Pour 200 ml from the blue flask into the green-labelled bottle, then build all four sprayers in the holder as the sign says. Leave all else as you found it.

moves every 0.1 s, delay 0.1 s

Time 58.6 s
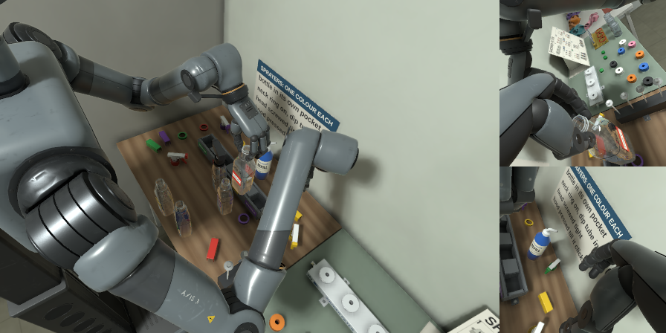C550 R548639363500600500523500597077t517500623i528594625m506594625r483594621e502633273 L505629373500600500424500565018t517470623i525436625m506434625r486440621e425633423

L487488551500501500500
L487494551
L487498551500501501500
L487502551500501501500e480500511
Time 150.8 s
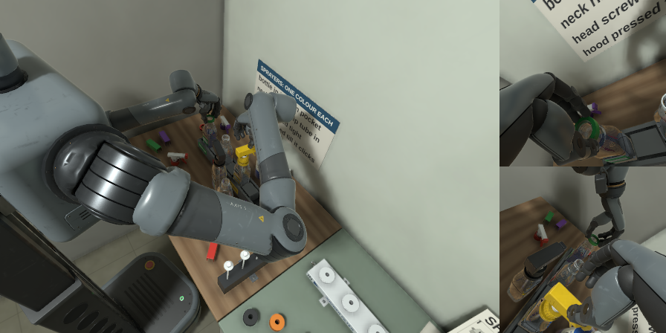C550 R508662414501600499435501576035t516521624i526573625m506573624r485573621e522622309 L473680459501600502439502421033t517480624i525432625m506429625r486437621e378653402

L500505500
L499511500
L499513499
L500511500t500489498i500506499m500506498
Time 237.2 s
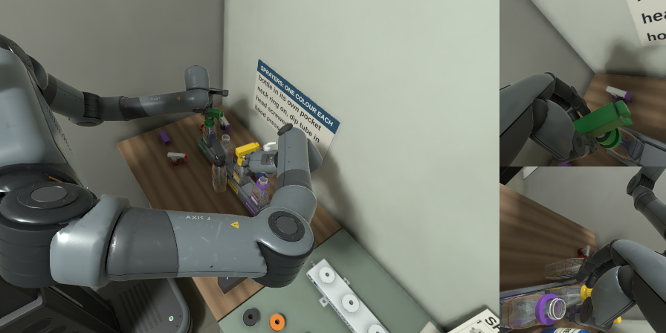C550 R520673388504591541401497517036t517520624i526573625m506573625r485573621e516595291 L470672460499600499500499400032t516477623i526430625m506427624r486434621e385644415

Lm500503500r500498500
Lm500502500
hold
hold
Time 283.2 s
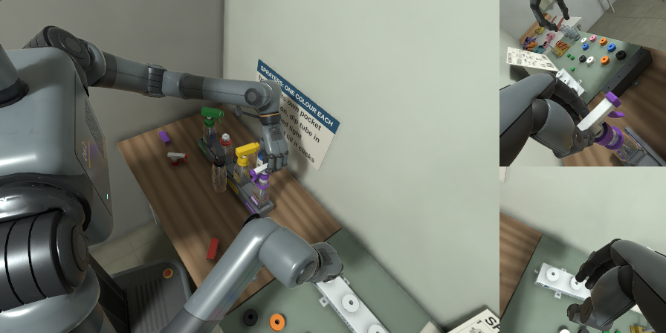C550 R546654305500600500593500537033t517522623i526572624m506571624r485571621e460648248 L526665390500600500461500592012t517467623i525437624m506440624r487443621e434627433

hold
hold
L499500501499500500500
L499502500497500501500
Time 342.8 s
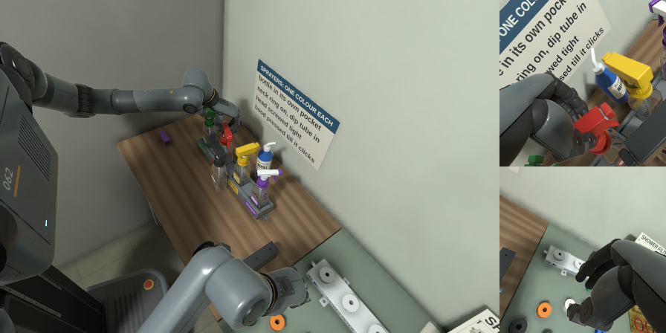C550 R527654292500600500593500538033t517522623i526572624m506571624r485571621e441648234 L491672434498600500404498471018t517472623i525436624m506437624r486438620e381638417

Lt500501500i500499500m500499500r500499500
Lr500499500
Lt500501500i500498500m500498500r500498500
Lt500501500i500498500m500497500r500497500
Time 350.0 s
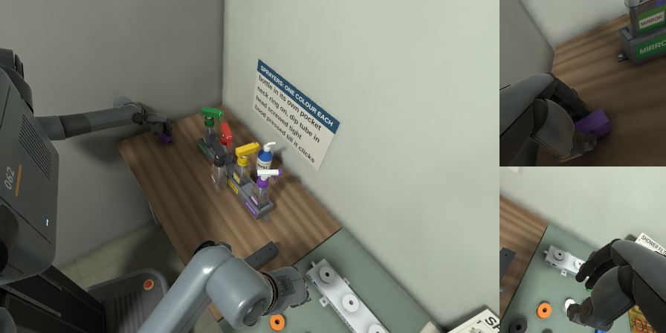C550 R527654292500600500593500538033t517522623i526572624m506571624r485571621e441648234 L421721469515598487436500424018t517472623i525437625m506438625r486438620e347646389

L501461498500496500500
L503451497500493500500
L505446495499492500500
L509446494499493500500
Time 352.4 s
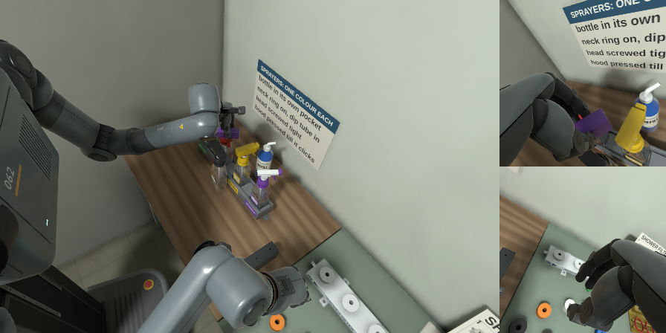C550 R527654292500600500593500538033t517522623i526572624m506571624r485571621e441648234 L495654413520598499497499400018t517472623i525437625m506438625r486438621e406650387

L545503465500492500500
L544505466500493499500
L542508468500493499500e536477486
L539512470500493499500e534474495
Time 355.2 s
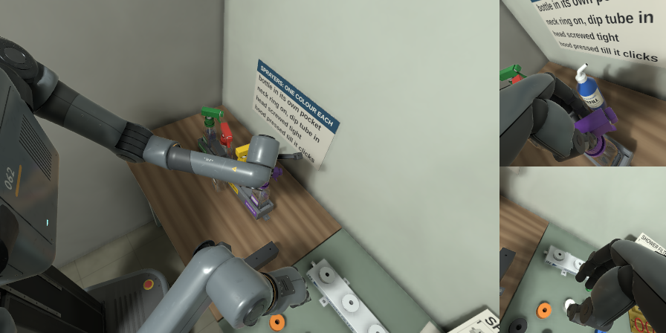C550 R527654292500600500593500538033t517522623i526572624m506571624r485571621e441648234 L527671390519598497511494401018t517472623i525437625m506438625r486438621e432637377

L500500500
hold
hold
hold
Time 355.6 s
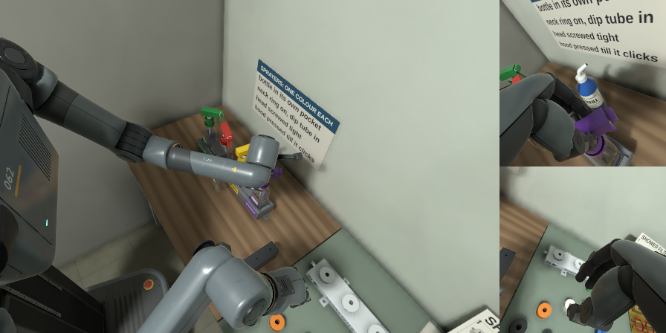C550 R527654292500600500593500538033t517522623i526572624m506571624r485571621e441648234 L527671390519598497511495401018t517472623i525437625m506438624r486438621e432637377

hold
hold
L500505500t506464484m500514493
L500510500
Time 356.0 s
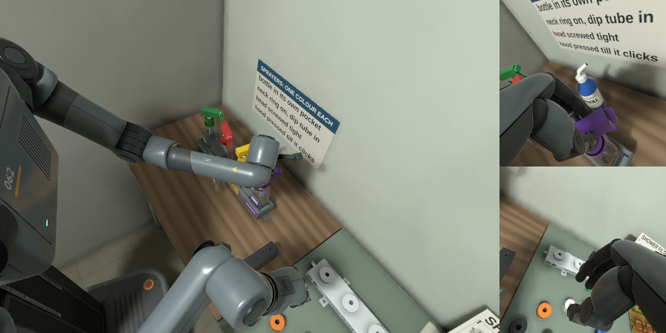C550 R527654292500600500593500538033t517522623i526572624m506571624r485571621e441648234 L527671390519598497511495401018t517472623i525437625m506438624r486438621e432637377

L500513500
L499516501
L500516501t503463484i498522491m500511496r500504499
hold
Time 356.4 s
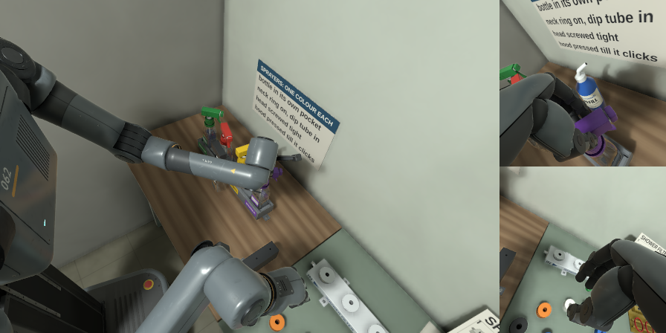C550 R526654291500600501593499538033t517522623i526572624m506571624r485571621e441648234 L527672390521598497511495401018t518473623i525438624m506439623r486439620e432637377

hold
hold
L500511501
L500507501
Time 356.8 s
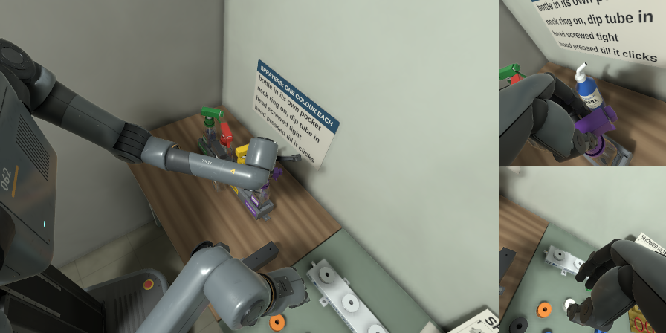C550 R526654291500600501593500538033t517522623i526572624m506571624r485571621e441648234 L527672390521598498511495401018t518473623i525438624m506439624r486440620e432638377

L501503501
L501500501t502471490i499516494m500508497r500503499
L500500501t501490498i500506499m500503499r500501500
Lt501500500i500499500m500500499r500499500
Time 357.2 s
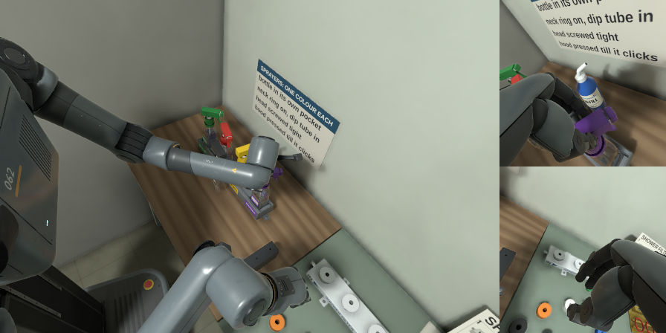C550 R527654292500600500593500538033t517522623i526572624m506571624r485571621e441648234 L527672390519598497511495401018t517473623i525438624m506438624r486439621e432638377

L499500500t501501500m500499500
Lt500501499i500498500m500498500r500498500
Lt500501499i500498500m500497500r500497500
Lt500503499i501494500m500494500r499493500
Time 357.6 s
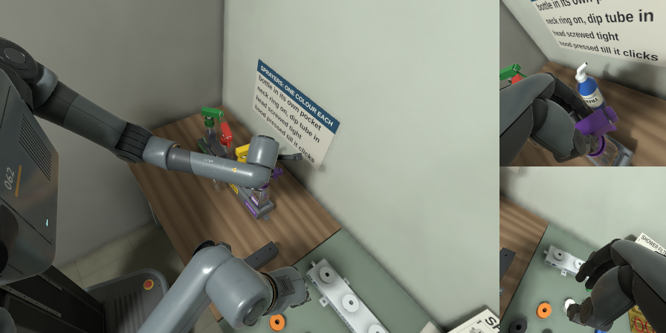C550 R527654292500600500593500538033t517522623i526572624m506571624r485571621e441648234 L527672390519598497511494401023t518476624i525436625m506437624r486438621e432638377

Li501493500m500493500r499492500
Lt499501500
Li500498500
Lt499499501
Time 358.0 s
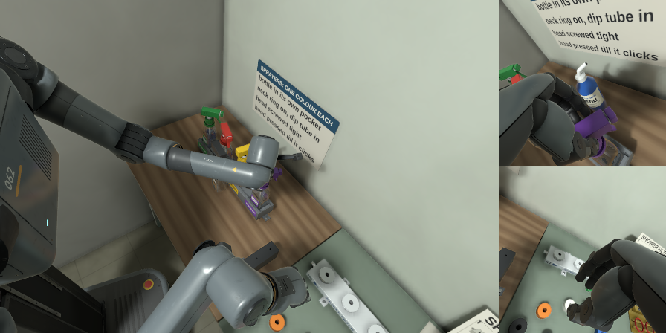C550 R527654292500600500593500538033t517522623i526572624m506571624r485571621e441648234 L527672390519598497511494401033t518479623i526429625m506430624r485430621e432637377

Lm500500501
hold
L500500500
hold
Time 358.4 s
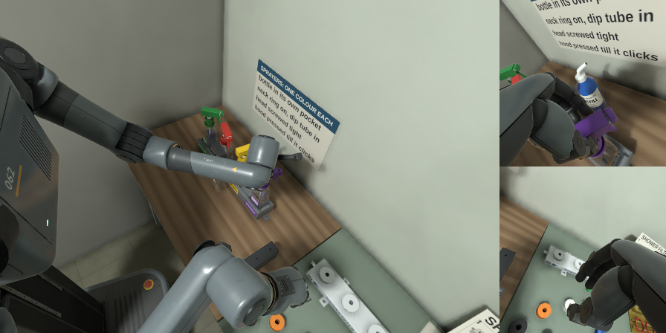C550 R527654292500600500593500538033t517522623i526572624m506571624r485571621e441648234 L527672390519598497511494401032t517478624i526429625m506429625r485429621e432637377

L500498500
L500490500
L500481500
L499479502
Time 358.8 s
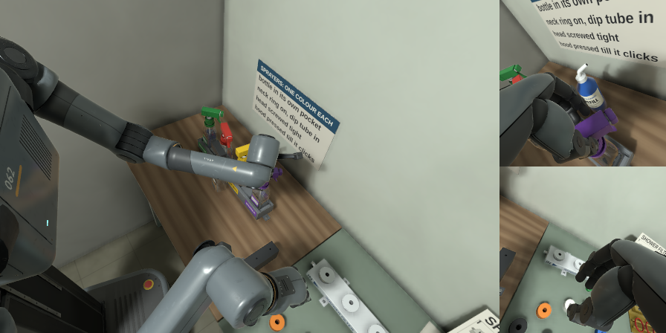C550 R527654292500600500593500538033t517522623i526572624m506571624r485571621e441648234 L527670390519598497511494401032t517478624i526429625m506429625r485429621e432637377

L497483503
L498490502
L499497501500499501500
hold
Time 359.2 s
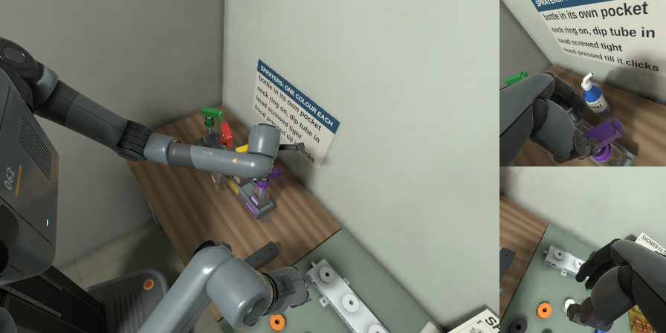C550 R527654292500600500593500538033t517522623i526572624m506571624r485571621e441648234 L526663391519598496511494401032t517478624i526429625m506429625r485429621e433636377

L501500500500500500500
Rt500497500i500503500m500503500r500503500 L500499500t500502500i500498500m500497500r500497500
Rt500491500i501508500m500509500r499509500 L498492501501504500500t500507500i501492500m500492500r499492500
Rt500486500i501513500m500514500r499513500 L496484503501508501500t500513500i501487500m500487500r499487500
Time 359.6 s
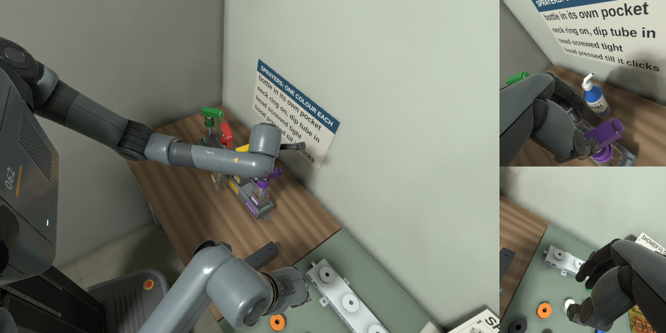C550 R527654292500600500593500538034t517522623i526572624m506572624r485572621e441648234 L526663391519598497512494401033t517478624i526429625m506429625r485428621e433636377

Rt500483500i502516500m500517500r499515500 L492480505502511503500t500516500i502484500m500484500r499485500
Rt500484500i501515500m500515500r499515500 L489480507502513503500t500517500i502484500m500483500r499484500
Ri501510500 L487481508502515503500r499489500
L486482509502514503500e489503519
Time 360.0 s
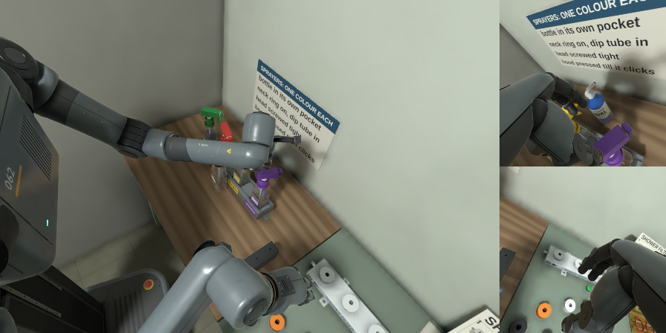C550 R527654292500600500593500538070t517504624i528590625m506591624r484589622e441648234 L523655393515599496497497400068t517495624i527411625m506411625r484411621e431637381

L485484510502514503500
L484486511502514504500
L483488511502515504500
L482489511502515503500
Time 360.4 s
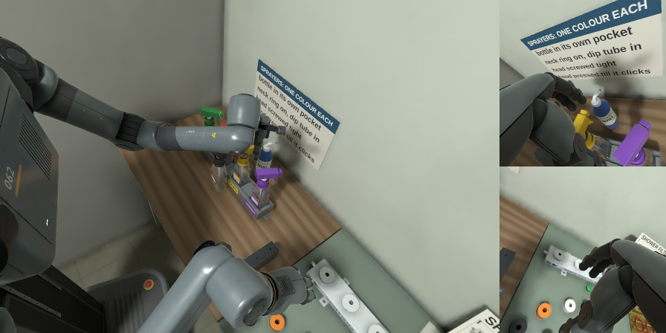C550 R527654292500600500593500538080t517498623i528595625m506595624r483594621e441648234 L517648397510599497475499403080t516501624i528406625m506405625r483405621e426639389

L482490512502514503500
L481491512502514503500
L480493512501514503500
L480494513501513503500
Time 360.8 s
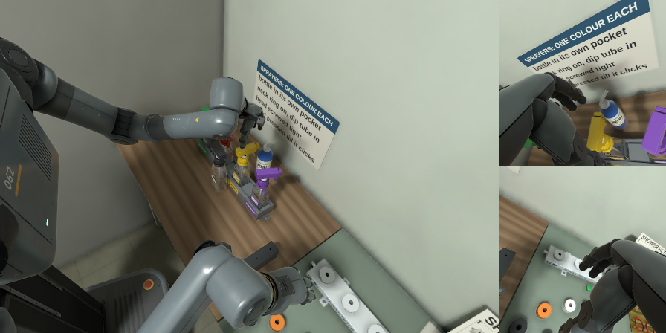C550 R527654292500600500593500538080t517498623i528595625m506595624r483594621e441648234 L509644402505600498455501411080t516501624i528406625m506405625r483405621e418641396

L483497511502511503500
L487498508501509502500
L493499505500505501500
hold
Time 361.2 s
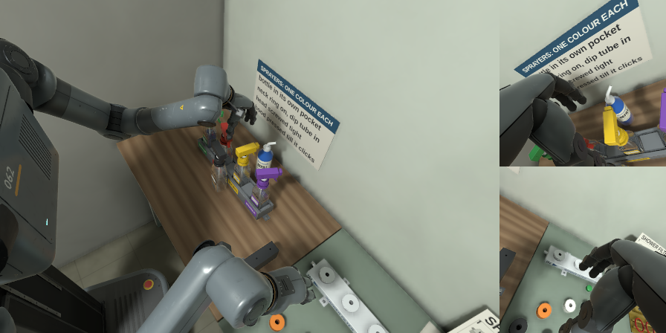C550 R527654292500600500593500538080t517498623i528595625m506595624r483594621e441648234 L501642407501600500440500420080t516501624i528406625m506405625r483405621e411642401

hold
hold
hold
hold
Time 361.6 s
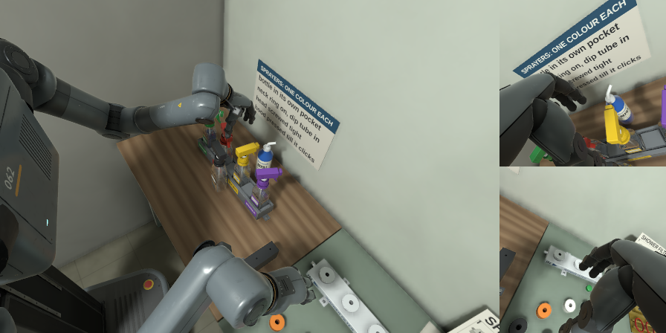C550 R527654292500600500593500538080t517498623i528595625m506595624r483594621e441648234 L501642407500600500439500421080t516501624i528406625m506405625r483405621e410642402

hold
hold
hold
hold
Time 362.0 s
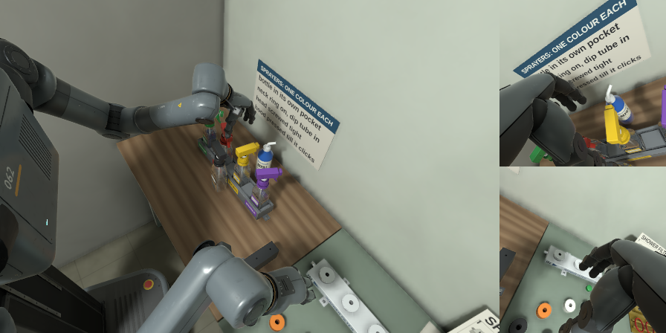C550 R527654292500600500593500538080t517498623i528595625m506595624r483594621e441648234 L501642407500600500439500421080t516501624i528406625m506405625r483405621e411642402

hold
hold
hold
hold
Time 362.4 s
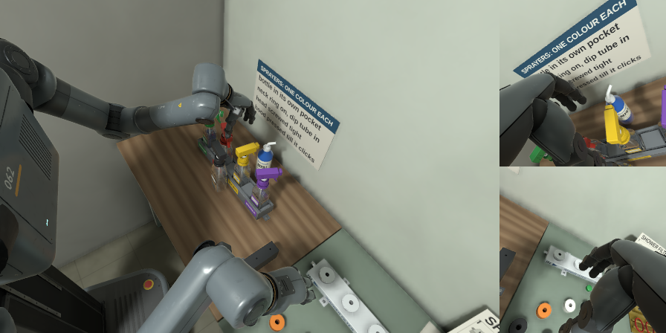C550 R527654292500600500593500538080t517498623i528595625m506595624r483594621e441648234 L501642407500600500439500421080t516501624i528406625m506405625r483405621e411642402

hold
hold
hold
hold
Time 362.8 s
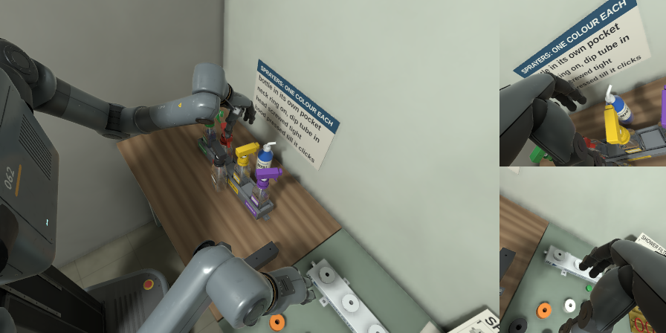C550 R527654292500600500593500538080t517498623i528595625m506595624r483594621e441648234 L501642407501600500439500421080t516501624i528406625m506405625r483405621e411642402

done
